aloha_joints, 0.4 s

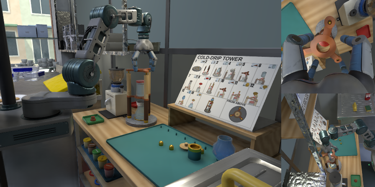R joints 23 -46 24 69 1 87 0, 605 100 1080, 0 0 -100, 93 38 0, 121, tips 0 -70 157, 62 0 158, 0 70 158, -62 0 158. Torso joints 583. Base. Camera 19 -871 1192, 49 84 -23, 86 -50 0
[0.408, -0.810, 0.414, 1.211, 0.012, 1.519, 0.003, 0.75, 0.000, -0.070, 0.157, 0.062, 0.000, 0.158, 0.000, 0.070, 0.158, -0.062, 0.000, 0.158, 0.583, 0.000, 0.000, 0.000]

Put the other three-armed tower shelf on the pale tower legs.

[0.415, -0.819, 0.414, 1.228, 0.013, 1.500, 0.002, 0.66, 0.000, -0.064, 0.158, 0.062, 0.000, 0.158, 0.000, 0.061, 0.158, -0.062, 0.000, 0.158, 0.583, 0.000, 0.000, 0.000]
